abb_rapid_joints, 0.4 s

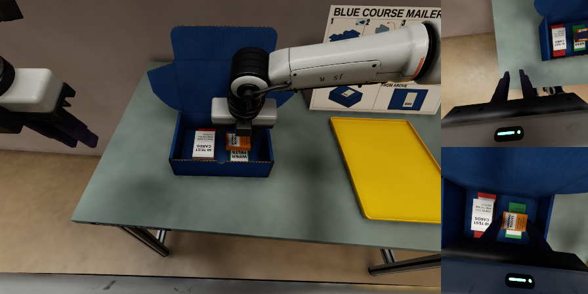R joints 97 18 -107 99 -101 72 -96, 487 -37 57, 25 0 -97, 0 -100 0, 66. L joints 105 72 -87 135 92 -92 63, 374 273 192, 26 0 -97, 0 -100 0, 28. Torso joints 386. Base. Head 2 54. Camera 144 2 495, 59 2 -81, 3 -100 0
T_ROB_R: MoveAbsJ [96.7,17.6,-107.3,98.8,-101.2,72.1,-95.5], vmax, fine, tool0;
T_ROB_R: g_MoveTo 65.6;
T_ROB_L: MoveAbsJ [104.5,72.1,-86.6,134.7,91.9,-92.2,62.9], vmax, fine, tool0;
T_ROB_L: g_MoveTo 27.6;
Set_torso [385.6];
Set_base [0.0,0.0,0.0];
Set_head [1.6,53.9];

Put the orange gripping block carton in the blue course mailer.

T_ROB_R: MoveAbsJ [94.6,17.2,-108.7,98.3,-103.5,70.4,-95.2], vmax, fine, tool0;
T_ROB_R: g_MoveTo 81.6;
Set_head [1.7,53.7];
